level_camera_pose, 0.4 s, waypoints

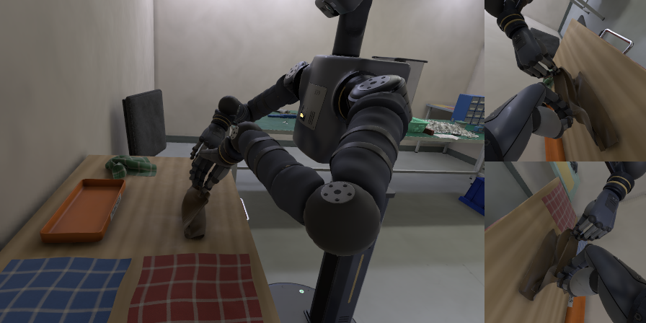R -93 356 854, -45 89 -7, 8 -4 -100, 0, tips 15 38 125, 21 51 126, 4 49 126, -12 47 122, -28 49 109. L -69 356 706, -44 89 -7, 23 4 -97, 0, tips 16 -40 123, 21 -55 125, 4 -55 124, -13 -50 122, -28 -52 109. Base. Camera 1279, 3 36 93, 100 -9 0
R477589464455589493508496400000t500500500i500500500m500500500r500500500l500500500 L483589426456589493523504403000t500500500i500500500m500500500r500500500l500500500 B500500500

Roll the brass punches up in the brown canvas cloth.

R486596465450586492508496400000t502520493i499490496m501494497 L492596428449586492523504403000t500490496i499508497m500502499r500499500
